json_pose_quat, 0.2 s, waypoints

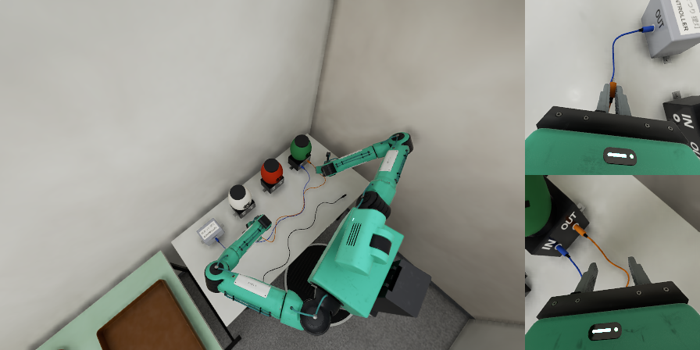R 401 -519 846, 29 -36 -88, -77 -63 0, 58. L 537 132 841, 31 48 -82, 84 -55 0, 11. Base. Camera 210 264 2202, 32 -34 -88, -81 -59 -7
{"right": {"position": [0.401, -0.519, 0.846], "rotation": [0.105, 0.877, -0.416, 0.217], "gripper": 0.058}, "left": {"position": [0.537, 0.132, 0.841], "rotation": [0.141, -0.839, -0.454, -0.264], "gripper": 0.011}, "base": [0.000, 0.000, 0.000]}

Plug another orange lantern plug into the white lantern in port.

{"right": {"position": [0.380, -0.512, 0.845], "rotation": [0.121, 0.841, -0.487, 0.203]}, "left": {"position": [0.544, 0.119, 0.841], "rotation": [0.118, -0.876, -0.379, -0.275], "gripper": 0.000}}
